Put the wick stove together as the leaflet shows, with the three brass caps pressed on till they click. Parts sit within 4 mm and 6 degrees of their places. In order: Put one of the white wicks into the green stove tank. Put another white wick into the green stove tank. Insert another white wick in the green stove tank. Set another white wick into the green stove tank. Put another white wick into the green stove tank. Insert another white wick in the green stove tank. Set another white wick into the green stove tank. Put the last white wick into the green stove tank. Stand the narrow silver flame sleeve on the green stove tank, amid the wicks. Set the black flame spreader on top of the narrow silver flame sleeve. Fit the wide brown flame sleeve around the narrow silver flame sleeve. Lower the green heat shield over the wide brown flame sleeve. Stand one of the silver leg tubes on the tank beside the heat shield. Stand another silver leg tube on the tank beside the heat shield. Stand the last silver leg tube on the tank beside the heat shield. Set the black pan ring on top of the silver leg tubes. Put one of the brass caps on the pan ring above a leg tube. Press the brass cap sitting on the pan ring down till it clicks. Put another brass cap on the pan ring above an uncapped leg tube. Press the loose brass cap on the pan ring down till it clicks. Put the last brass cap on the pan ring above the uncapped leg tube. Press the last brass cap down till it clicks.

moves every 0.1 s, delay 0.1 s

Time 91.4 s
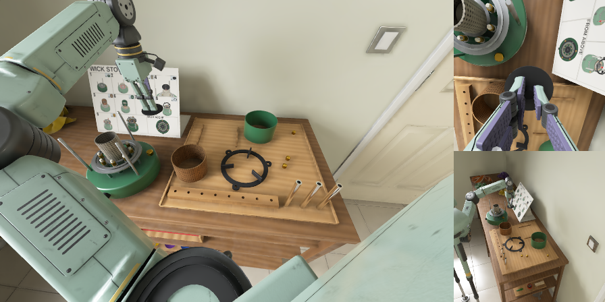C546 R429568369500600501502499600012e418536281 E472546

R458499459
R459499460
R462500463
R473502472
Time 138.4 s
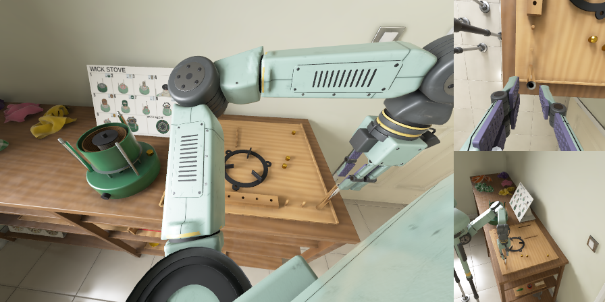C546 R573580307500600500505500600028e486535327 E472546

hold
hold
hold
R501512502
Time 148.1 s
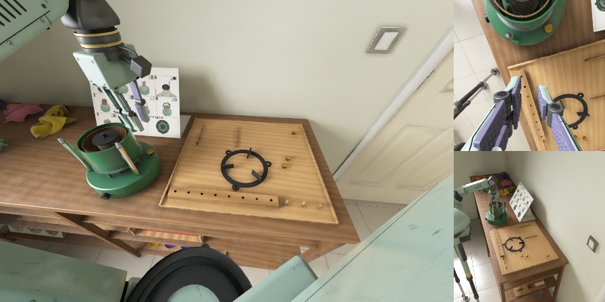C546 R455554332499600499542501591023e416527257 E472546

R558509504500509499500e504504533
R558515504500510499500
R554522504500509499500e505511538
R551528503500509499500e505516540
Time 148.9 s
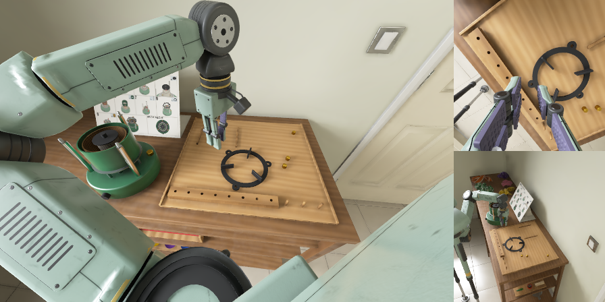C546 R500579335500600500566501575023e423536289 E472546

R542543503500509499500
R541541503501508499500
R541541502501507500500
R537538503500506500500e523518534
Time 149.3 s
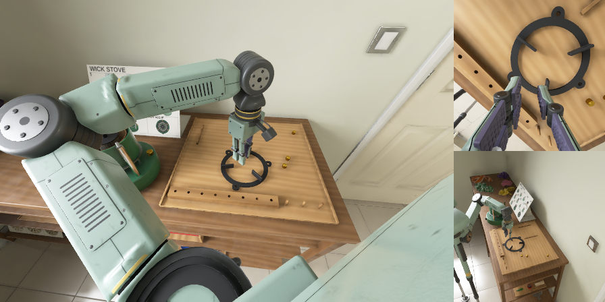C546 R518597336499600500574501567023e432541305 E472546

R528529503500506499500e517527530
R519521502501505499500e512522520
R509516501501503499500
R503512500
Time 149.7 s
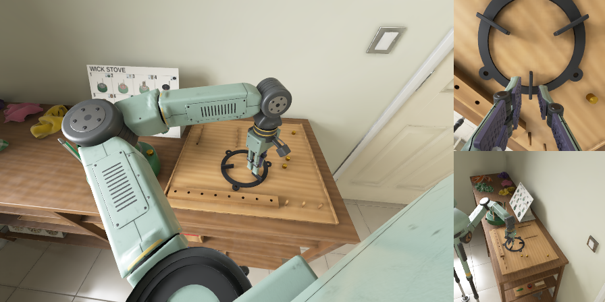C546 R525606337500600500578500563023e438550314 E472546

R500506500
R499502500
hold
hold
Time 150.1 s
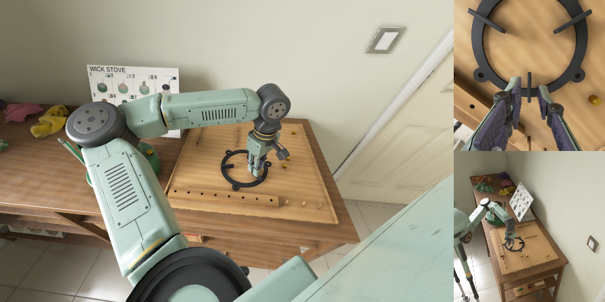C546 R525608337500600500578500563023e438551314 E472546

R500511500
R500521501
R500522501
R500517500500500500477
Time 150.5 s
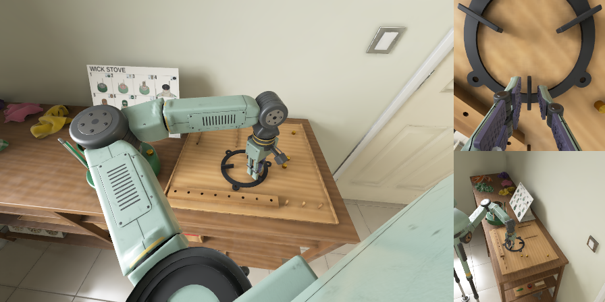C546 R525614337500600500578500563023e437554315 E472546

R500509499
R500502500
R500500500
hold
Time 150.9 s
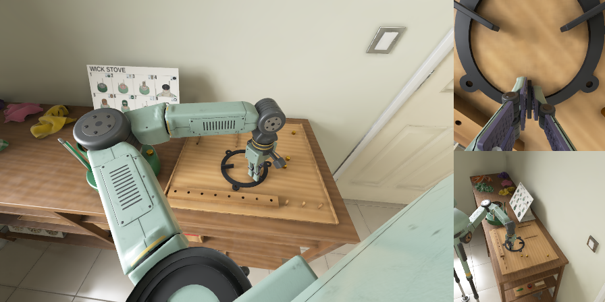C546 R525617337500600500578500563006e437555315 E472546

hold
R500498500
R499489500
R495476501500498500500
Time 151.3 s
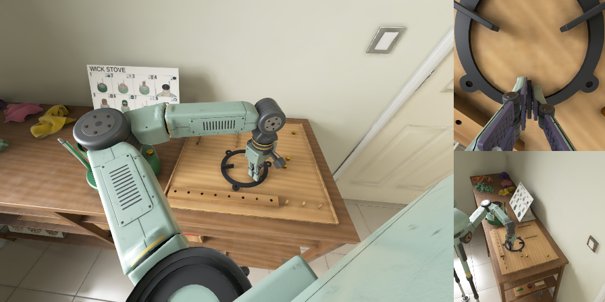C546 R525614337501600500578500563006e437554315 E472546

R482463503500492500500
R469455504500486501500
R460452505500484501500
R458455505501484501500
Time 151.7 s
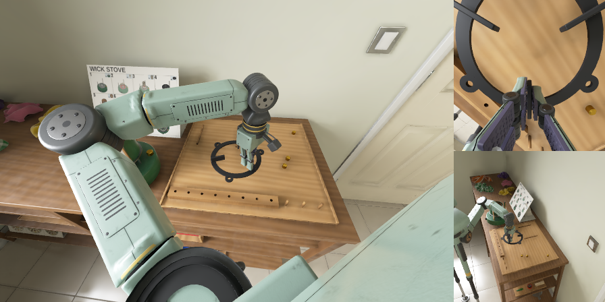C546 R513597339500600500566500575006e430547305 E472546

R457456506501483500500
R457456506500482501500
R455455506500482501500
R457457505500482501500
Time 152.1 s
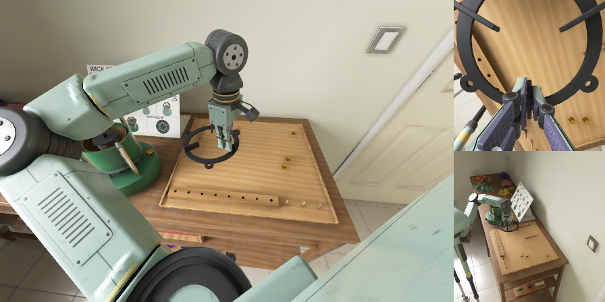C546 R491575341501600500540499592006e422540291 E472546

R454458506500481501500
R453462507500482501500
R448469507500481501500
R445477507500481501500
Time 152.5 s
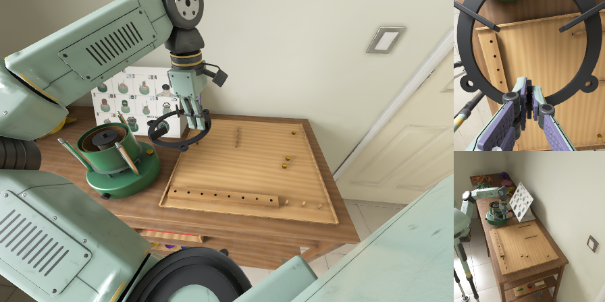C546 R470560344501600500512500599006e418535279 E472546

R442486508500481501500
R440495508500481501500
R438503508500481502500
R438507508500482502500
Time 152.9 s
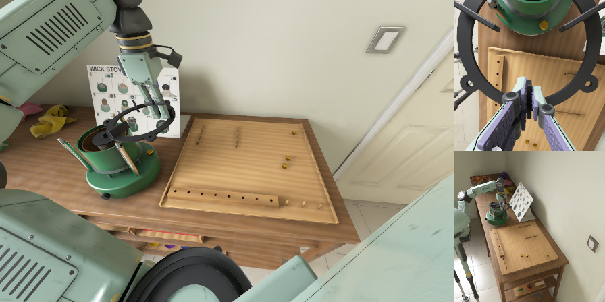C546 R443559347501600499484501599006e415535271 E472546

R441508508500484501500
R443508508501486501500
R452507507500487501500
R466506505500489502500
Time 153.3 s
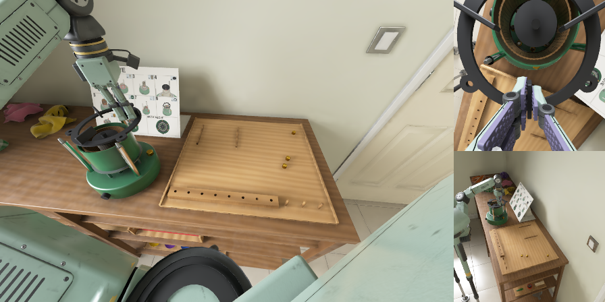C546 R422562349502600500465501594006e412539268 E472546

R481507503500493502500
R494507501500497501500
hold
hold
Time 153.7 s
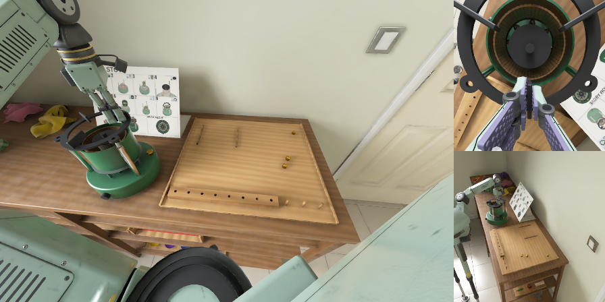C546 R417565350501600500459500591006e412540267 E472546

R501499500500500501500
hold
R501500500500500501500
R501502500499500503500
